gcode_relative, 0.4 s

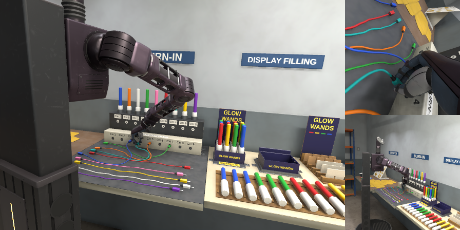R 440 39 43, 23 7 -97, -27 96 0, 7, tips 11 28 105, 20 48 105, 5 48 106, -9 36 47, -18 35 43. Base. Camera -379 -569 421, 88 43 -20, 45 -89 5

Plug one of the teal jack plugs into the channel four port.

G91 G1 X9.8 Y2.5 Z0.9 A-0.5 B-0.4 C0.0 S0.0
M100 (thumb) 0.0 2.1 -1.6
M100 (index) -0.9 -1.0 -0.9
M100 (middle) 0.3 -1.3 -0.8
